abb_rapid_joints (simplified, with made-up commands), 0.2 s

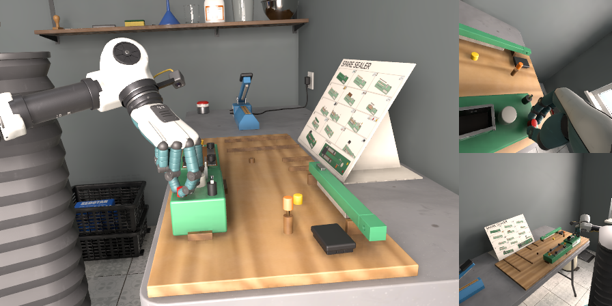R joints -16 19 117 -19 -90 71, 303 -400 101, -3 -3 -100, 40 -91 1, 8, tips 15 36 124, 24 58 125, 6 59 125, -10 43 56, -22 42 51. Torso joints 397. Base. Camera 119 -956 315, 43 86 -27, 89 -45 -5
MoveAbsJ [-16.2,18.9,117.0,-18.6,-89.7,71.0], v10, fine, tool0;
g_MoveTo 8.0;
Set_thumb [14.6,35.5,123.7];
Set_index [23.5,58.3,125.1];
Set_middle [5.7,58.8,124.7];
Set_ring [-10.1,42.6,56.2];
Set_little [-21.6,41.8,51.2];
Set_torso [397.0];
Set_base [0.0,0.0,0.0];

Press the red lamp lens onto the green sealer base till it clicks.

MoveAbsJ [-16.2,18.9,117.0,-18.6,-89.6,71.0], v10, fine, tool0;
g_MoveTo 7.0;
Set_thumb [15.1,34.5,123.7];
Set_index [23.5,58.8,125.1];
Set_middle [5.7,59.3,124.7];
Set_ring [-9.8,42.2,55.8];
Set_little [-21.2,41.8,51.3];
